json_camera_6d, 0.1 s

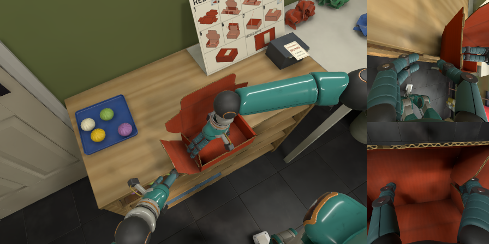R 90 75 756, -10 51 86, -87 38 -32, 126, tips 0 -75 146, 12 74 146, -12 74 147. L -49 173 673, 24 -27 93, 65 -67 -37, 35, tips 0 27 145, 12 -26 146, -12 -26 147. Base. Camera 1531, -5 -48 -88
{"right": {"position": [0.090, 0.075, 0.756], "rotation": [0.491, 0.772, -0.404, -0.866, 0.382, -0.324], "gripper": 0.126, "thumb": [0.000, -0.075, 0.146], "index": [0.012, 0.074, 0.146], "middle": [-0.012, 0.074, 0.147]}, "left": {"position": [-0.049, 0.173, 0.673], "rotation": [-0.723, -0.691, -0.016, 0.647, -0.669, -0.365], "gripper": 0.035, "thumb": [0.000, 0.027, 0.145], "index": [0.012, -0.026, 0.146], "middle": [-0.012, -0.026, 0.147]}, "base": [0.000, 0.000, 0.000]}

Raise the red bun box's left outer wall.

{"right": {"position": [0.095, 0.074, 0.760], "rotation": [0.486, 0.774, -0.407, -0.841, 0.286, -0.459], "gripper": 0.117, "thumb": [0.000, -0.068, 0.148], "index": [0.012, 0.074, 0.147], "middle": [-0.012, 0.073, 0.147]}, "left": {"position": [-0.030, 0.148, 0.667], "rotation": [-0.694, -0.716, 0.075, 0.641, -0.663, -0.387], "gripper": 0.036, "thumb": [0.000, 0.027, 0.146], "index": [0.012, -0.026, 0.147], "middle": [-0.012, -0.026, 0.147]}, "base": [0.000, 0.000, 0.000]}
